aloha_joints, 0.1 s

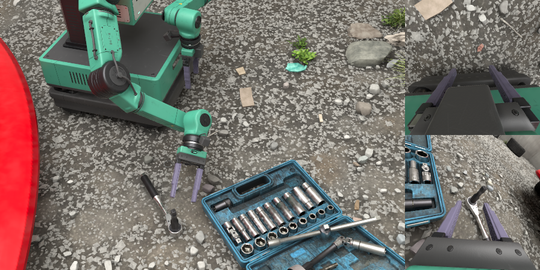R joints 26 51 -75 77 6 -90 -67, 393 -489 80, 7 -87 -49, -87 -29 40, 53. L joints 45 23 -92 125 45 -97 99, 269 -23 137, 0 0 -100, 0 -100 0, 80. Torso joints 100. Camera 715 -1266 1132, -23 68 -70, 96 29 -2
[0.787, 0.405, -1.607, 2.176, 0.780, -1.692, 1.736, 1.00, 0.454, 0.882, -1.312, 1.350, 0.097, -1.578, -1.164, 0.66, 0.100]

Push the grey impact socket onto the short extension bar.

[0.787, 0.406, -1.607, 2.177, 0.780, -1.692, 1.736, 1.00, 0.594, 0.873, -1.167, 1.314, 0.444, -1.451, -1.530, 0.66, 0.100]
